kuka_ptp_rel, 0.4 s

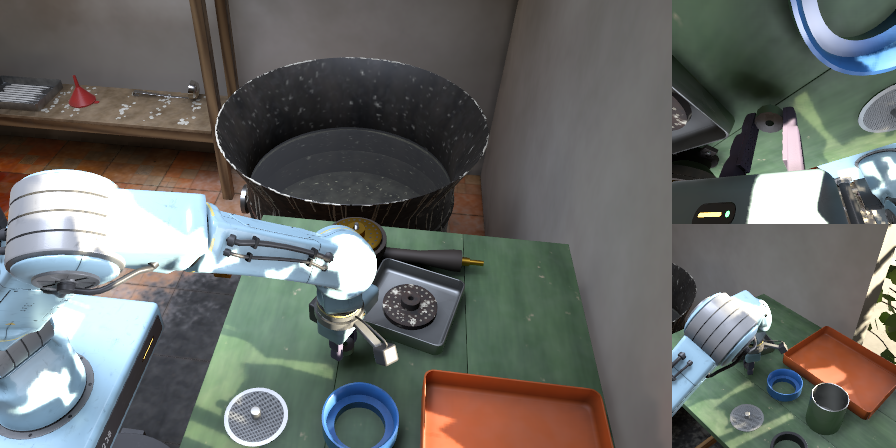R joints 26 38 48 104 -51 64 -133, 551 61 39, 0 0 -100, -45 -89 0, 28. Torso joints 476. Camera 613 -446 759, -10 73 -67, 99 13 0

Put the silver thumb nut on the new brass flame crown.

PTP_REL {A1 0.10, A2 -3.96, A3 4.76, A4 -7.28, A5 -0.17, A6 13.15, A7 -19.94}
GRIP(0.1)
